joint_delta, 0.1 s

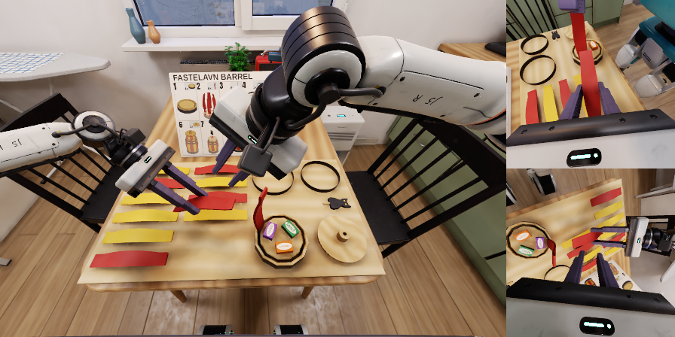R joints 91 24 -76 119 -98 78 -56, 389 52 249, 23 43 -87, 42 77 49, 30. L joints 82 59 -95 101 -52 64 -75, 401 138 123, -21 -67 -71, -97 24 6, 38. Torso joints 323. Base. Head 0 49. Camera 148 0 539, 66 0 -75, 0 -100 0

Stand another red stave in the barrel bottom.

R469514502534423438526500 L486480515409594567383490 T499 B500500500 E499500
